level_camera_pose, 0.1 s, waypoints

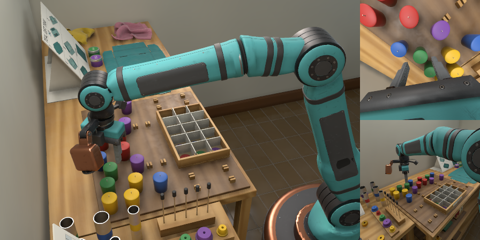R -217 726 797, 0 100 0, 95 0 -30, 56. Camera 827, -1 60 80, 100 1 0
R446682449500600500595500470056

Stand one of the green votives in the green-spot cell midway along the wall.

R446688449500600500595500470056
